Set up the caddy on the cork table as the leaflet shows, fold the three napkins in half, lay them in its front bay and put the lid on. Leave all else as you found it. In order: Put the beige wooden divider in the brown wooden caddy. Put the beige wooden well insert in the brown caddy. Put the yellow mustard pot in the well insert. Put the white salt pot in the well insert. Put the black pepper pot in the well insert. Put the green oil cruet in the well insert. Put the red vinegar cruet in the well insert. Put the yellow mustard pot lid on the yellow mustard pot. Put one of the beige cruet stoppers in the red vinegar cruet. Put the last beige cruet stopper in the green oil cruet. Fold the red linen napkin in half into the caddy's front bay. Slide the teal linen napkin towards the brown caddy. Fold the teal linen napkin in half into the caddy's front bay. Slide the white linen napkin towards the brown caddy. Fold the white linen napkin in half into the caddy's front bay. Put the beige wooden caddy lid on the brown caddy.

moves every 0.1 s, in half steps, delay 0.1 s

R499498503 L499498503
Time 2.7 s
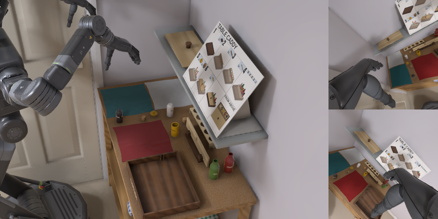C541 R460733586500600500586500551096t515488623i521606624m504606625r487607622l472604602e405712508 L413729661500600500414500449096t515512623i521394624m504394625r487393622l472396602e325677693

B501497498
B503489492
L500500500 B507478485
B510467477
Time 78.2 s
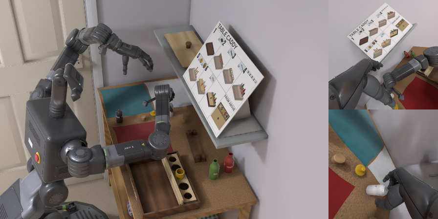C541 R511855671541591512473500596034t515514624i515583626m506543574r490540566l479539560e496823567 L473772631526597497404526510096t515512623i521394624m504394625r487393622l472396602e399773691

Rt500503500i500496500
Rt500503500i500495500
Rt500504500i500495500
Rt500504500i500494500
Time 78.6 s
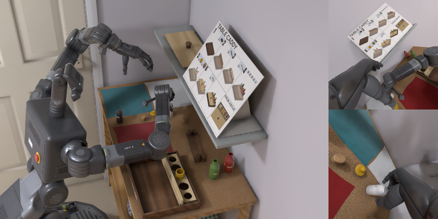C541 R511855672541591512473500596027t515518625i515577626m506543574r490540566l479539560e496823567 L473772631526597497404526510096t515512623i521394624m504394625r487393622l472396602e399773691

Rt500504500i500493500
Rt500504500i500493500
Rt500504500i500493500
Rt500504500i500493500
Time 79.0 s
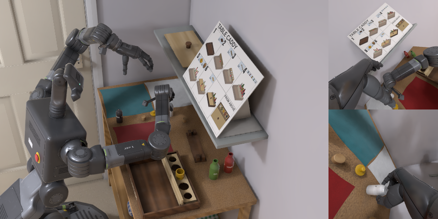C541 R511855672541591512473500596019t515523625i515570626m506543574r490540566l479539560e496823567 L473772631526597497404526510096t515512623i521394624m504394625r487393622l472396602e399773691

Rt500501500i500497499
Rt500508498i501491497m500500499l500500499
Rt501516496i502484495m500500497r500500497l501500497
Rt502522494i503479494
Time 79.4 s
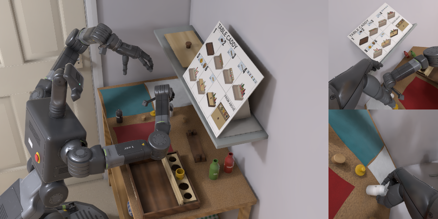C541 R511855672541591512473500596017t515523624i515567625m506544573r490540565l479539558e496823567 L473772631526597497404526510096t515512623i521394624m504394625r487393622l472396602e399773691

Ri503480494m500500497r500500497l501501497
Rm500500497r500500497l501500497
Rm500500497r500500497l500500498
Rm500500497r500500497l500500498
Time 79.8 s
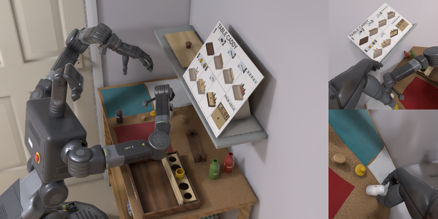C541 R511855672541591512473500596016t515524624i515566625m507544569r491540561l479539555e496823567 L473772631526597497404526510096t515512623i521394624m504394625r487393622l472396602e399773691

hold
R499494498m500500497r500501497l500501498
R498478497
R497458495m500500497l500501498
R494440483m500501498r499501499
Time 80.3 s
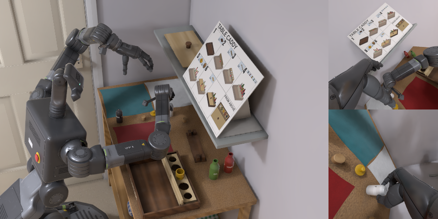C541 R511853671541591512473500596016t515524624i515566625m507544565r491540558l479540552e496821567 L474772631526597497404526510096t515512623i521394624m504394625r487393622l472396602e399773691

R492436468
R493446443
R494460426m500501499r500501499l500501499
R495468416
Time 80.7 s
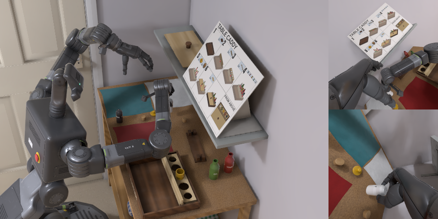C541 R510843664541590512473500596017t515524624i515566625m507545563r490541557l479541551e499817559 L473772631526597497404526510096t515512623i521394624m504394625r487393622l472396602e399773691

R495470416
R496476413e514492423
R498484414e510494421
R499492411
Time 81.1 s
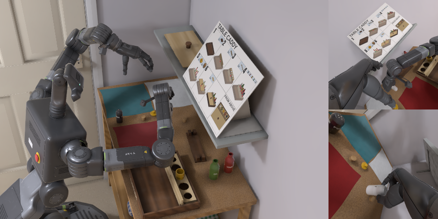C541 R510838648541590512473500596017t515524624i515566625m507546563r490542556l478542551e502816544 L473772631526597497404526510096t515512623i521394624m504394625r487393622l472396602e399773691

R501492410
R501496410
R502496412
R502498412
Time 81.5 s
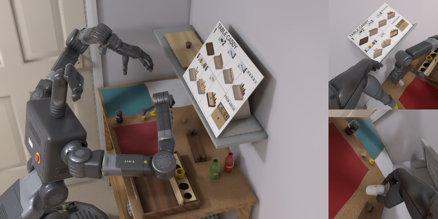C541 R510837633541590512473499596017t515524624i515566625m507546563r490542556l478542551e502817531 L474772631526597497404526510096t515512623i521394624m504394625r487393622l472396602e399773691

R501498410
R500496413
R500496413
R500496413e470498417
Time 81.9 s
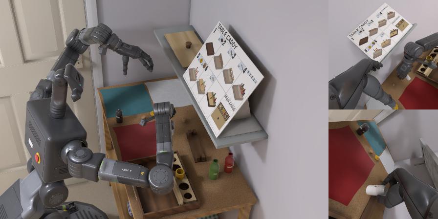C541 R511837613541590512473499596017t515524624i515566625m507546563r490542556l478542551e498819511 L474772631526597497404526510096t515512623i521394624m504394625r487393622l472396602e399773691

R502498412e464496416
R501500415
R500508417
R501518426
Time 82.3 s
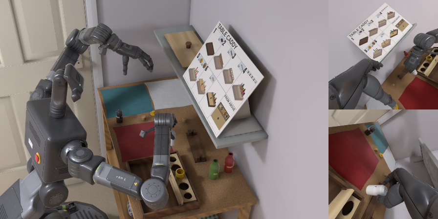C541 R512837596541590512473499596017t515524624i515566625m507546563r490542556l478542551e490819494 L474772631526597497404526510096t515512623i521394624m504394625r487393622l472396602e399773691

R500524436
R501522452
R500516469
R499508487
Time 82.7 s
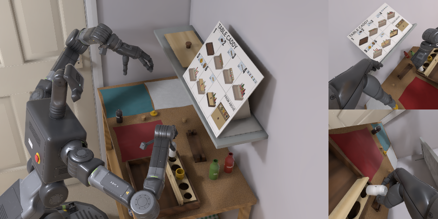C541 R512842584541590512473499596017t515524624i515566625m507546563r490542556l478542551e483820485 L474772631526597497404526510096t515512623i521394624m504394625r487393622l472396602e399773691

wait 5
R497496502
hold
hold
hold
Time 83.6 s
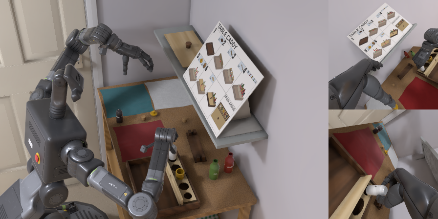C541 R512843584541591512473500596017t515524624i515566625m507546563r490542556l478542551e483820484 L474772631526597497404526510096t515512623i521394624m504394625r487393622l472396602e399773691

hold
R497500499497500499500
R497502499
R497504499497500499500
R497506499
R497506499
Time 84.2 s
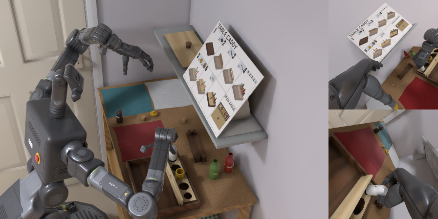C541 R512844583541591510473501596017t515524624i515566625m507546563r490542556l478542551e483820484 L474772631526597497404526510096t515512623i521394624m504394625r487393622l472396602e399773691

R498508501
R498508501
R498510501
R497508499
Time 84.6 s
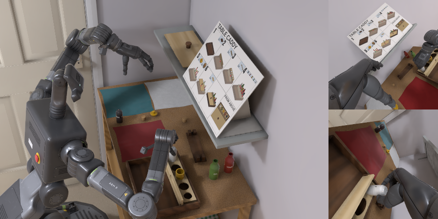C541 R512846583541591510473501596017t515524624i515566625m507546563r490542556l478542551e483821484 L474772631526597497404526510096t515512623i521394624m504394625r487393622l472396602e399773691

R496508500
R496510500
R498510501
R498510501
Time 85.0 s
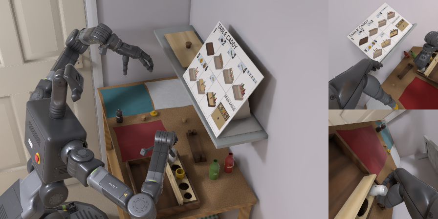C541 R512848583541591510473501596017t515524624i515566625m507546563r490542556l478542551e482821484 L474772631526597497404526510096t515512623i521394624m504394625r487393622l472396602e399773691

R498510501t500521494r500501500
R497510499
R497510499
R497508499
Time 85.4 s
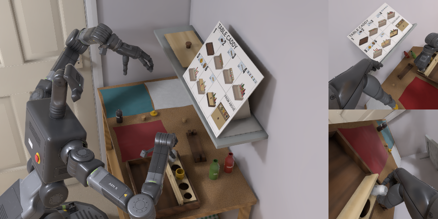C541 R512851583541591510473501596017t514524624i515567625m507546563r490543556l478542551e482822483 L474772631526597497404526510096t515512623i521394624m504394625r487393622l472396602e399773691

R497508502
R497506502
R497504502
R497502499t503521494
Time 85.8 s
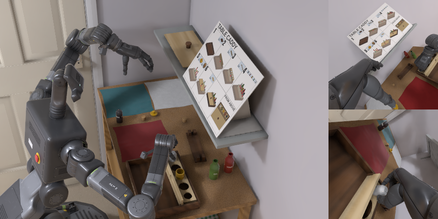C541 R512853583541591510473501596017t514524624i515567625m507546563r490543556l478542551e482822483 L474772631526597497404526510096t515512623i521394624m504394625r487393622l472396602e399773691

R497502499
R497502499
R498504501
R498496501
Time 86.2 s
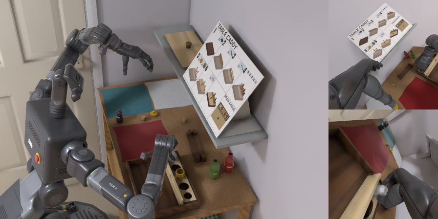C541 R512853583541591511473501596017t514524624i515567625m507546563r490543556l478542551e482822483 L474772631526597497404526510096t515512623i521394624m504394625r487393622l472396602e399773691

hold
hold
hold
hold
hold
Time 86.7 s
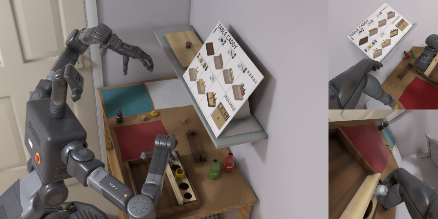C541 R512853583541591510473501596017t515524624i515567625m507546563r490543556l478542551e482822483 L474772631526597497404526510096t515512623i521394624m504394625r487393622l472396602e399773691

Rt501514496i502486496
Rt500504499i500496499
Rt500499500i500501500
Rt500499500i500501500
Rt500499500i500502500
Rt500498500i500502500
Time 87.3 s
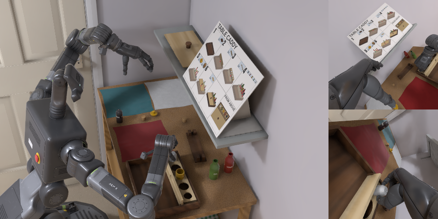C541 R512853583541591510473501596020t514522624i515569626m507546563r490543556l478542551e482822483 L474772631526597497404526510096t515512623i521394624m504394625r487393622l472396602e399773691

Rt500494500i500507500m500499502r500499502l500499501
Rt500489500i500512500m500498506r500499504l500499503
Rt501492500m500498507r500499503l501498506
Rm500499507r500499506
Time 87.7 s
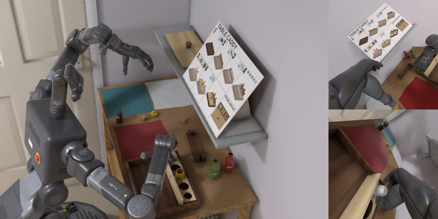C541 R512853583541591510473501596034t514513624i514580626m507543568r490542559l478540554e482822483 L474772631526597497404526510096t515512623i521394624m504394625r487393622l472396602e399773691

Rm500500505l500499502
Rm500500504r500499505l500500502
Rr500500502
Rr500500502
Rl500500502
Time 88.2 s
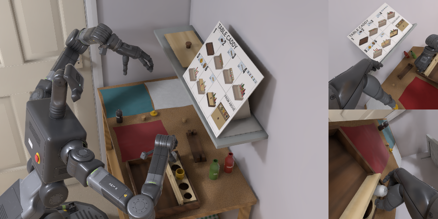C541 R512853583541591510473501596035t515512624i514581626m507543574r490540566l478539559e482822483 L474772631526597497404526510096t515512623i521394624m504394625r487393622l472396602e399773691

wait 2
R497478502t500497500i501503500
R495458503i501504500
R486442516t500497500
R477444531499500503500
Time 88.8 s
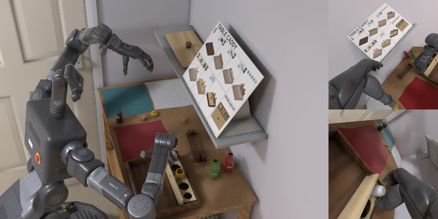C541 R512848584541591510473501596039t515509624i515584626m507543574r490540566l478539559e483821484 L474772631526597497404526510096t515512623i521394624m504394625r487393622l472396602e399773691

R461456555500500504500
R452472570500500507500
R442484578
R438488578499500506500e544492574
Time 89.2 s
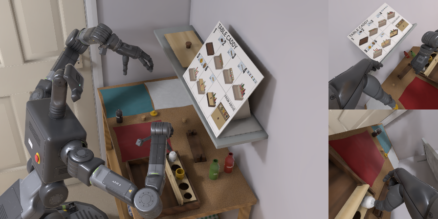C541 R505841594538592510473500596040t515509624i515585626m507543574r490540566l478539559e491821496 L474772631526597497404526510096t515512623i521394624m504394625r487393622l472396602e399773691

R433492574500500504500
R429496572
R430500569499500503500
R428502570
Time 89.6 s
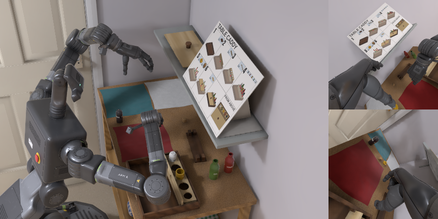C541 R492840608535593510473500596040t515509624i515585626m507543574r490540566l478539559e498819512 L474772631526597497404526510096t515512623i521394624m504394625r487393622l472396602e399773691

R428502570499500503500
R428502570499498503500
R430500569
R430500569499500503500e508486596
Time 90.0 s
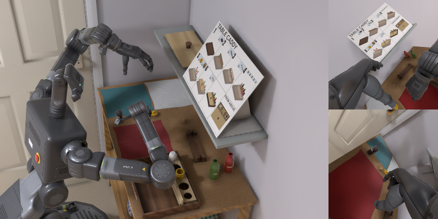C541 R478841622533594509472501596040t515509624i515585626m507543574r490540566l478539559e502818531 L474772631526597497404526510096t515512623i521394624m504394625r487393622l472396602e399773691

R429500568e502484598
R427500569500500504500e496486599
R428500570
R430502569
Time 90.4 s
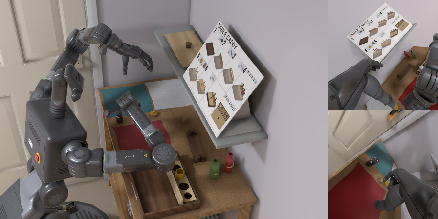C541 R465842635531595509472500596041t515509624i515585626m507543574r490540566l478539559e501815550 L473772631526597497404526510096t515512623i521394624m504394625r487393622l472396602e399773691

R432502568501500502500
R434504569
R439512573
R449522569
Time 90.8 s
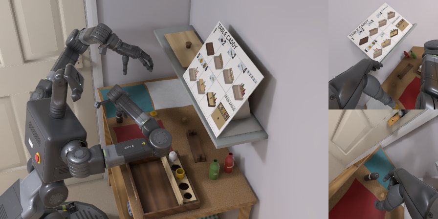C541 R453842647530595508473500596041t515509624i515585626m507543574r490540566l478539559e497814564 L473772631526597497404526510096t515512623i521394624m504394625r487393622l472396602e399773691

R468542551
R488554526
R501552509e500528500
R504538500
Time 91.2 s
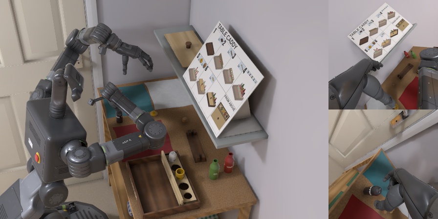C541 R446851658530595508473500596041t515509624i515585626m507543574r490540566l478539559e493819575 L473772632526597497404526510096t515512623i521394624m504394625r487393622l472396602e399773691

R503518498
hold
R499500498
R499498498
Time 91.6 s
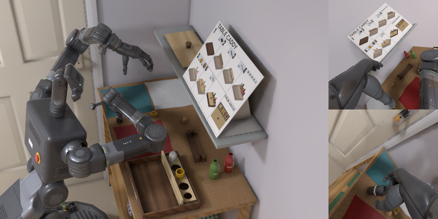C541 R447855658530595509473500596041t515509624i515585626m507543574r490540566l478539559e493820575 L473772631526597497404526510096t515512623i521394624m504394625r487393622l472396602e399773691

hold
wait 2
R500496496
hold
hold
